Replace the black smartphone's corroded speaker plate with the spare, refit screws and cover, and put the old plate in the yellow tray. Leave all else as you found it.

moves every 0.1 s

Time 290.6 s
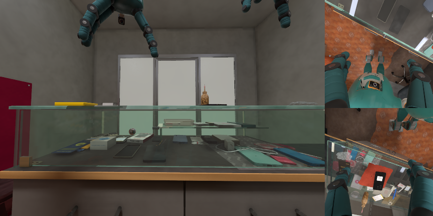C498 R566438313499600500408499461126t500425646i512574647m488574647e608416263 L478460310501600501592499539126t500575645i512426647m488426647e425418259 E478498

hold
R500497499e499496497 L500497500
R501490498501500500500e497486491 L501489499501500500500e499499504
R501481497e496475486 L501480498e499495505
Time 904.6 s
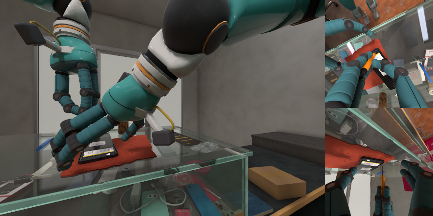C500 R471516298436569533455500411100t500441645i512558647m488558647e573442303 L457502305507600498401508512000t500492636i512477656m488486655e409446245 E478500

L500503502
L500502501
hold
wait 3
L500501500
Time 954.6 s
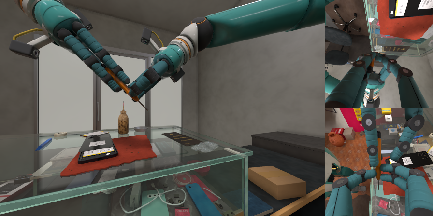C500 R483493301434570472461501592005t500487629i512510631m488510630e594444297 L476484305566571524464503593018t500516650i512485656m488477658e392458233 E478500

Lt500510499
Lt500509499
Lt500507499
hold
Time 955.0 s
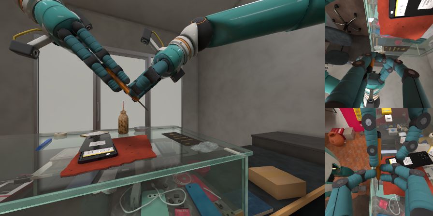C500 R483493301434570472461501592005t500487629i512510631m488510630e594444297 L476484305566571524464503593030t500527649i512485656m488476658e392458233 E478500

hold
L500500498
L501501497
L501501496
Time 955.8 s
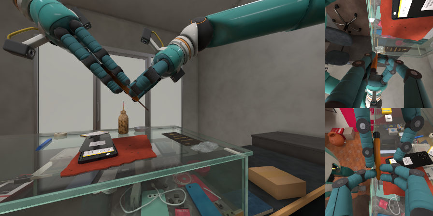C500 R483493301434570472461501592005t500487629i512510631m488510630e594444297 L477485303566572524464502593033t500530649i512484656m488477658e392458232 E478500

Ri500492495 Lt500495498
Lt500496498
Lt500496498
Lt500496498
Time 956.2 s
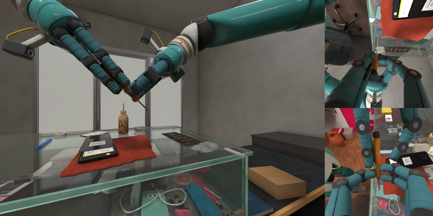C500 R483493301434570472461501592005t500487629i512510630m488510630e594444297 L477485302566572524464503593024t500522646i512484656m488477658e391458232 E478500

Lt500496498
Lt500497498
Lt500497498
hold
L499500501
L499501502
L499501502
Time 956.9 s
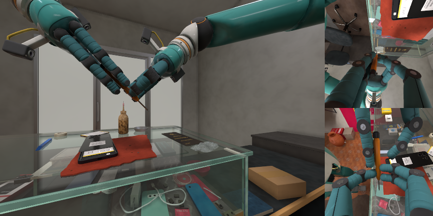C500 R483493301434570472461501592005t500487629i512510630m488510630e594444297 L477485303566571524464503593021t500519643i512484656m488477658e391458232 E478500

L499501502
hold
hold
hold
Lt500481496
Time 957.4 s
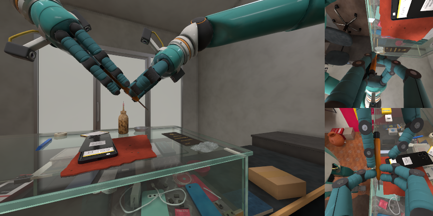C500 R483493301434570472461501592005t500487629i512510630m488510630e594444297 L477485303566572524464503593021t500518643i512484656m488477658e392458233 E478500

Lt500475492
Lt500478492
hold
Lt500487490
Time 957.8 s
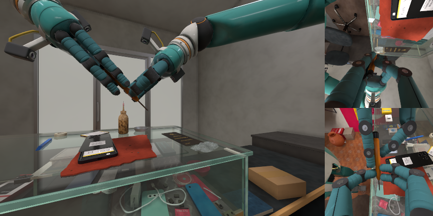C500 R483493301434570472461501592005t500487629i512510630m488510630e594444297 L476485303566572524464503593001t500498638i512484656m488475658e392459233 E478500

L500500500t500484488
Lt500483486
Lt500483486
Lt500485488
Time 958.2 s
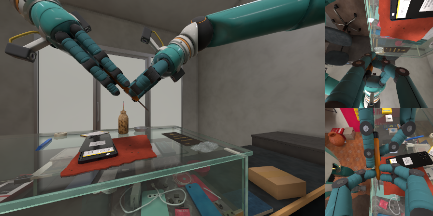C500 R483493300435570472461501592005t500487629i512509630m488509630e594444297 L476486304565572524463502593000t500493636i512484656m488471658e392459233 E478500

Lt500489490
hold
hold
Rt500504498i500497498m500497498
Rt500499500i500499500m500499500
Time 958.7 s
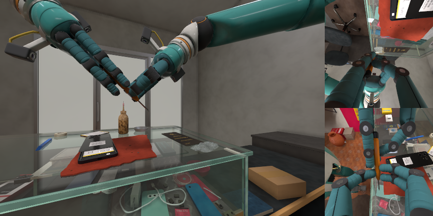C500 R483493300434570472461501592006t500486630i512509630m488509630e595444297 L476486304565572524463502593000t500493636i512484656m488470658e392458233 E478500

Rt500499500i500502500m500502500
Rt500498500i500503500m500503500
Rt500498499i500505500m500505500
Rt500493500i500509500m500509500
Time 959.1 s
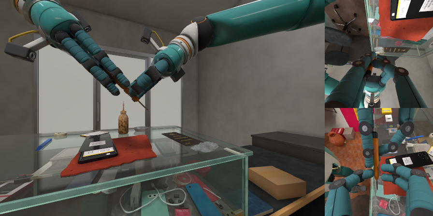C500 R483493301434570472461501592014t500481630i512513630m488513630e595444297 L476486304565572524463502593000t500493635i512484656m488470658e392458233 E478500

Rt500490500i500511500m500511500
Rt500491500
Rt500494500
Rt500501499
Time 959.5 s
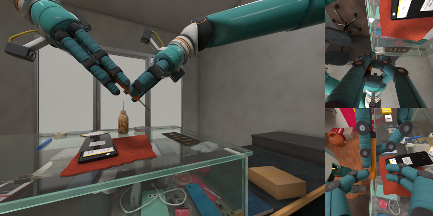C500 R483493301434570472461500592033t500472630i512522630m488522630e594444297 L476485303566572524464502593000t500491634i512484656m488468658e392458233 E478500

Rt500503500
Rt500504500
hold
Rt500501500
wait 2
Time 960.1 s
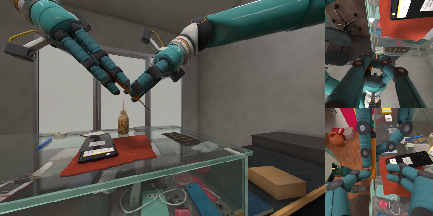C500 R483493301434570472461501592030t500476630i512523630m488523630e594444297 L476485303566572524464503593000t500491634i512484656m488468658e392459233 E478500

hold
hold
R501499496498502499500t500502499i500499500m500499500
R503499493496504498500t500509496i500494497m500493497
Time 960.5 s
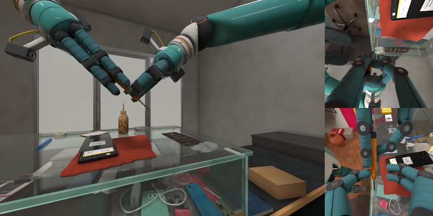C500 R483493300434570472462502593029t500476629i512523630m488523630e595444297 L476485303566572524464503593000t500491634i512484656m488468658e392459233 E478500

R503499495497503499500t500515492i500488494m500487494
Rt500518490i500484493m500484493
R500501500t500496503i500502502m500501502
Rt500492505i500507505m500507505
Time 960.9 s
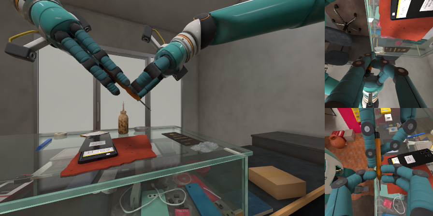C500 R484493299434570472465505593007t500487625i512512626m488512626e596443296 L476485304566572524463502593000t500491634i512484656m488468658e392459233 E478500

Rt500493504i500505504m500504504
Rt500502500i500497500m500498500
Rt500508497i500493498m500493498
Rt500506501i500496501m500496501
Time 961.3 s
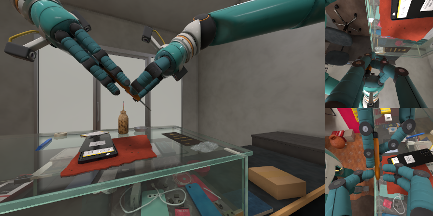C500 R484493299434570472465505593012t500484627i512514629m488514629e596443297 L476485303566572524464503593000t500491634i512484656m488467658e392458233 E478500

Rt500499502i500497502m500497501
Rt500497502i500497502m500497501
Ri500496500m500495500
Ri500495500
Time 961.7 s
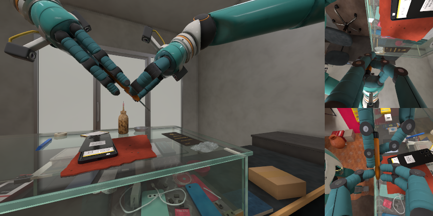C500 R484493299434570472465505593009t500484629i512510631m488510630e596443297 L476485303566572524464503593000t500491634i512484656m488468658e392458233 E478500

Ri500495500m500495500
Rt500502500i500499500m500499500
Rt500506498i500498498m500498499
Rt500509496i500496497m500496497
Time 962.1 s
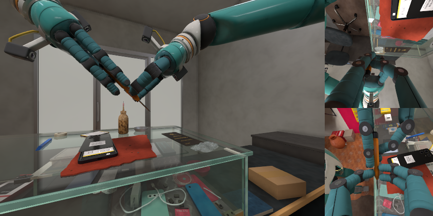C500 R484493299434570472465505593007t500484630i512508631m488508631e596443297 L476485303566572524464503593000t500490634i512484656m488467658e392459233 E478500

Rt500510494i500494495m500494495
Rt500509495m500493496
Rt500509495i500492496m500492496
hold
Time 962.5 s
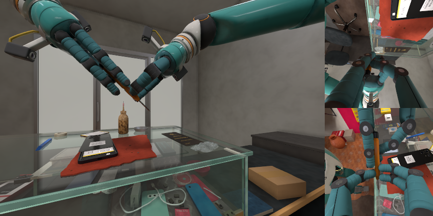C500 R484493299434570472465505593004t500486629i512508630m488507630e596443297 L476485303566572524464502593000t500490633i512484656m488467658e392458233 E478500

hold
hold
Lt500519513m500499500
Lt500526512m500499500
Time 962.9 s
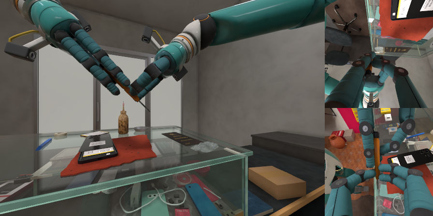C500 R484493299434570472465505593004t500486629i512508631m488507630e596443297 L476485303566572524464503593006t500498640i512484656m488467658e392458233 E478500

Lt500518506m500499500
Lt500516502
Lt500514501m500501500
Lt500510501
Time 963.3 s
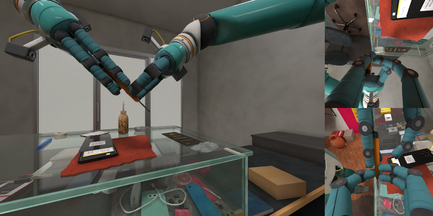C500 R484493299434570472465505593004t500486629i512507630m488507630e596443297 L476485303566572524464503593029t500521645i512484656m488467658e392458233 E478500

Lt500505501
Lt500502501
Lt500504502
Lt500503502
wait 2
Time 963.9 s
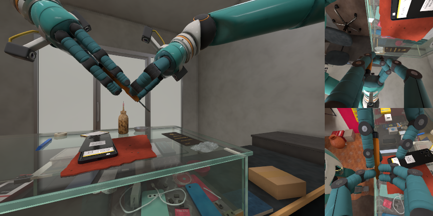C500 R484493299434570472465505593004t500486629i512507630m488507630e596443297 L476485303566572524464503593034t500527648i512484656m488467658e392459233 E478500

L501500497499501499500
L501499495497502499500
L502498495496504499500t500498499
L504497496496505498500t500497498
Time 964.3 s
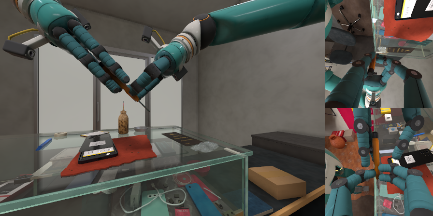C500 R484493299434570472465505593004t500486629i512507630m488507630e596443297 L477485301568571518468507594033t500526647i512484656m488467658e392459233 E478500

L504497497495506497500t500497498
L504496498494506497500t500498499
L504496499495506498500
L503496500495506498500t500499500
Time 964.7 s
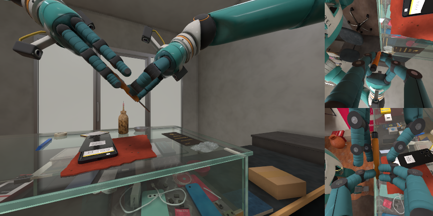C500 R484493299434570472465505593004t500486629i512507630m488507630e596443297 L479483300572570506477516596031t500523646i512484656m488467658e395461237 E478500

L502497501
L501499501499501499500
hold
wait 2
L499501501
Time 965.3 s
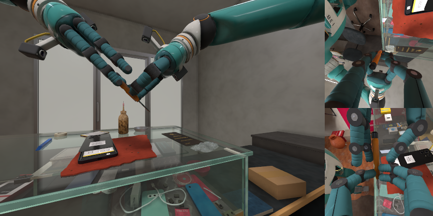C500 R484493299434570472465505593004t500486629i512507630m488507630e596443297 L479483301573569503479518596030t500523646i512484656m488467658e396461239 E478500

hold
L499501501
hold
hold
hold
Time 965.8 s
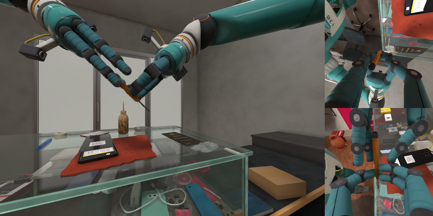C500 R484493299434570472465505593004t500486629i512507631m488507630e596443297 L479483301573569503479518596030t500523646i512484656m488467658e396462239 E478500

Lt500479496
Lt500476494
hold
hold
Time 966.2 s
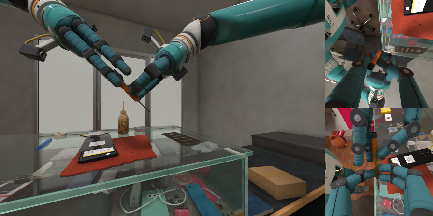C500 R484493299434570472464505593004t500486629i512507630m488507630e596443297 L479483301573569503479518596011t500503642i512483656m488467658e396462239 E478500

Lt500490495
Lt500487492
Lt500485489
R500500501 Lt500486490
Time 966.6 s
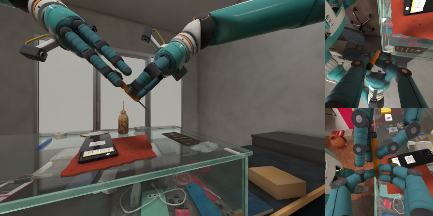C500 R484493298434570472464505593004t500485630i512506630m488507630e596443297 L479483301573569503479518596008t500499640i512480657m488467658e396462239 E478500

Lt500487490
Lt500488490
hold
hold
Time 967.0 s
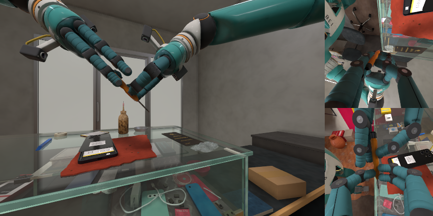C500 R484493298434570472464505593004t500485630i512506630m488506630e595443297 L479483301573569504478518596008t500498638i512479657m488467658e396462239 E478500

Rt500505497i500497498m500497498
Rt500501500i500499500m500501500
Rt500499500i500502500m500502500
Rt500498499i500503500m500503500
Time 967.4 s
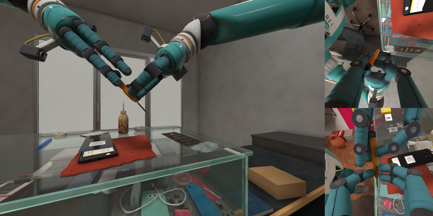C500 R484493298434570472464505593007t500483631i512507630m488507630e596443297 L479483301573569504478517596007t500497637i512478657m488467658e396462239 E478500

Rt500497499i500505500m500505500
Rt500494500i500511500m500511500
Rt500487498i500517500m500517500
Rt500487498
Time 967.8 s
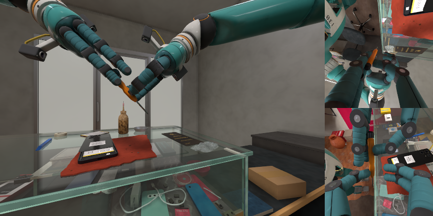C500 R484493299434570472465505593031t500472630i512520630m488520630e596443297 L479483301573569503479518596007t500494636i512474657m488467658e396462239 E478500

Rt500490499
Rt500501500
Rt500506500
hold
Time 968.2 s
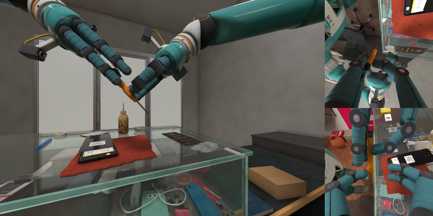C500 R484493299434570472465505593038t500470629i512526630m488526630e596443297 L479483301573569503479518596006t500493635i512473657m488467658e396462239 E478500

hold
Rt500502500
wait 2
Rt500502500
hold
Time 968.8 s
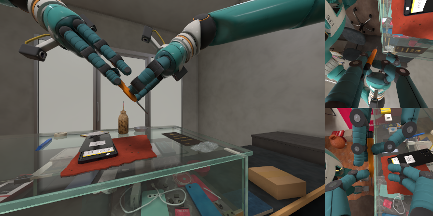C500 R484493299434570472465505593036t500472629i512526630m488526630e596443297 L479483301572569503479518596006t500493635i512474657m488467658e396462239 E478500

hold
hold
R502499499
R504497497
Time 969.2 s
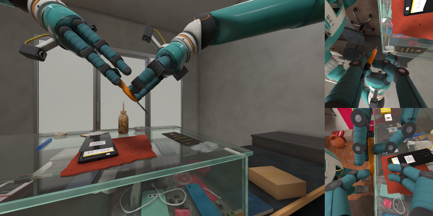C500 R485493299434570472465505593035t500473630i512526630m488526630e596443296 L479483301573569503479518596006t500494635i512473657m488467658e396461239 E478500

R506495498
R508492500
R510490501t500499500
R510490502
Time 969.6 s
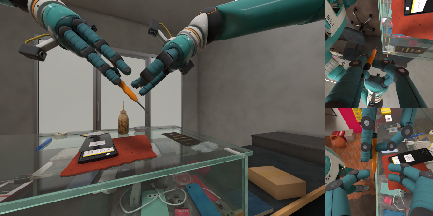C500 R488489299434570472465504593035t500473629i512526630m488526630e599443295 L479483301573569503479518596006t500493635i512473657m488467658e396462239 E478500

R506493502
hold
R500500500
hold
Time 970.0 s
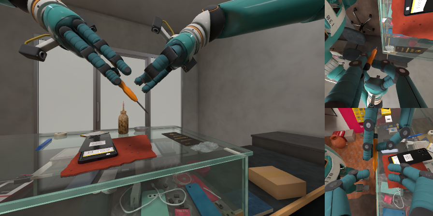C500 R489488299434570472465505593036t500473630i512526630m488526630e600443294 L479483301573569503479518596005t500492634i512473657m488467658e396462239 E478500

hold
R507493502t500493502i500509504m500508504
R513487505501499500500t500490508i500517515m500517515 L499500500501502502500
R509495503510491499500t500480515i500520514m500519514 L494501502503509510500
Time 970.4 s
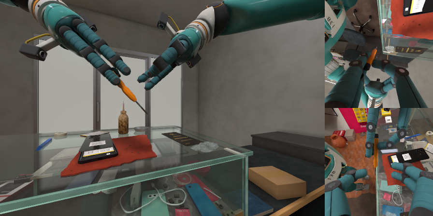C500 R493485300435571472463502593057t500465635i512539641m488539641e603443292 L478483301570571502481516597006t500493635i512473657m488467658e396461239 E478500

R500509499520482499500t500483513i500513509m500513509e494496502 L489503505506517518500
R496516497525478499500t500489507i500508504m500508504 L487504507507521522500
R496516496525478498500m500505502 L486505507507522523500
R497515496525478498500 L487504506507522523500
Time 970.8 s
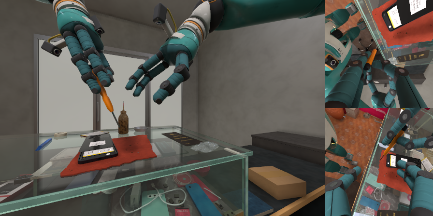C500 R492492299444580480435473571083t500450646i512550647m488550647e599442294 L472486303543590492509504599006t500493634i512473657m488467658e407454246 E478500

R497515496526478498500t500498499i500501500 L487504505508522523500
R497515496526478498500 L488506504508521523500
R497515495525477499500e493495501 L489507504507520522500
R497515496524478499500 L491509504506516518500
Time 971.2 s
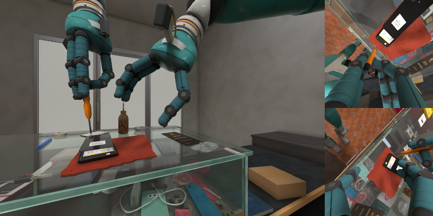C500 R491498298450586494417453530085t500448645i512551647m488551647e596440295 L466489305509599494539502592005t500492634i512473657m488467658e416447250 E478500

R497515496525478498500 L493511503504511512500
R497515496525478498500 L495513501502506506500
R497515496525478499500 L498516500
R496515497525478499500 L499518500
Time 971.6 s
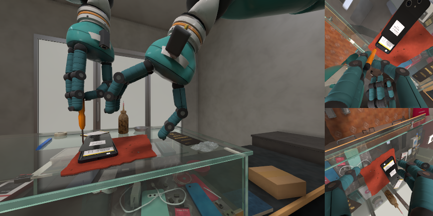C500 R489505297450586510414452481085t500448645i512551647m488551647e593440296 L464495306500600497546503589005t500492634i512473657m488467658e417448251 E478500

R495514497525478499500 L500517500
R493513498524479498500e489497503 L500511500
R490513499523480499500 L500504500
R486511501522482499500
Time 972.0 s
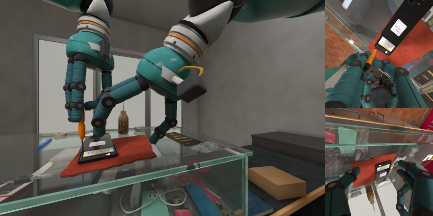C500 R485511296445581523426467441085t500448645i512551647m488551647e589440298 L464499306500600497545503589006t500493635i512473657m488467658e416451251 E478500

R482512503520483499500
R479509505519483499500
R478508505519484499500
R477507505519484499500
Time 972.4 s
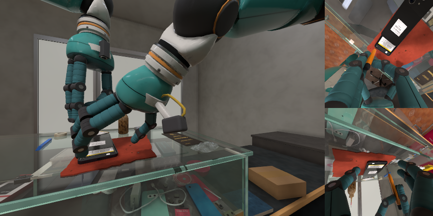C500 R476514298439573531444488418085t500448645i512551647m488551647e579443302 L464499306500600497545503589006t500493635i512472657m488467658e416451251 E478500

R478506504517485499500
R487504502511490499500
R496502501
hold
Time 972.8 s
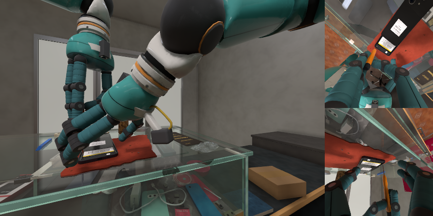C500 R471516299436570533455500411085t500448645i512551647m488551647e573445304 L464499306500600497545503589005t500492634i512472657m488467658e416451251 E478500

hold
hold
hold
L500500501500497500500
L499500502501479500500
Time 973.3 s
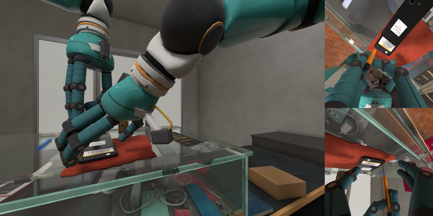C500 R471516299436570533455500411085t500448645i512551647m488551647e574445304 L464499306501600497544503590006t500493635i512472657m488467658e416451251 E478500

L497500504501459500500
L495500504500450501500
L495500504500449501500e500490496
L495499504501449500500
